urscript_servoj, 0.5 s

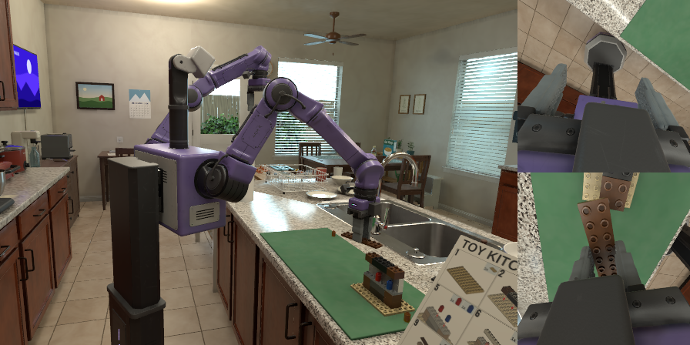R joints 160 12 -36 109 19 -55 67, 396 -494 151, 1 1 -100, -100 5 -1, 31. L joints 154 -3 33 38 57 -159 96, 480 95 526, 0 0 -100, 0 -100 0, 94. Torso joints 809. Base. Camera -520 -1046 523, 65 74 -18, 75 -66 3
servoj([2.7856, 0.2161, -0.6299, 1.9026, 0.3286, -0.9650, 1.1705]) # right
rq_move(172) # right
servoj([2.6817, -0.0595, 0.5797, 0.6712, 0.9947, -2.7779, 1.6669]) # left
rq_move(0) # left
set_torso([0.809])
set_base([0.000, 0.000, 0.0000])

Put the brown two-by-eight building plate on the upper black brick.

servoj([2.7193, 0.3665, -0.8450, 1.7247, 0.3899, -1.0239, 1.2667]) # right
rq_move(255) # right
servoj([2.6816, -0.0580, 0.5795, 0.6723, 0.9918, -2.7761, 1.6640]) # left
set_base([0.000, 0.000, -0.0001])
